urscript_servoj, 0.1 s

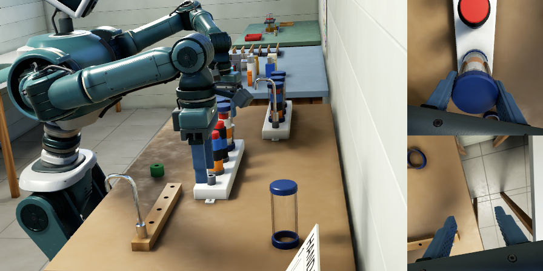R joints 103 61 -88 56 -92 104 -6, 502 -538 237, 2 0 -100, 1 -100 0, 58. L joints 112 36 -111 108 -75 78 -36, 428 134 156, 0 1 -100, -97 23 0, 55. Torso joints 417. Base. Camera 694 -1429 588, -20 93 -30, 98 18 -8
servoj([1.7935, 1.0721, -1.5299, 0.9821, -1.6078, 1.8080, -0.0983]) # right
rq_move(120) # right
servoj([1.9533, 0.6264, -1.9381, 1.8809, -1.3173, 1.3617, -0.6293]) # left
rq_move(127) # left
set_torso([0.417])
set_base([0.000, 0.000, 0.0000])

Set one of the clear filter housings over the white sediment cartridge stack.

servoj([1.7933, 1.0689, -1.5304, 0.9788, -1.6083, 1.8081, -0.0985]) # right
servoj([1.9233, 0.6356, -1.9061, 1.8733, -1.3341, 1.3876, -1.0947]) # left
rq_move(145) # left
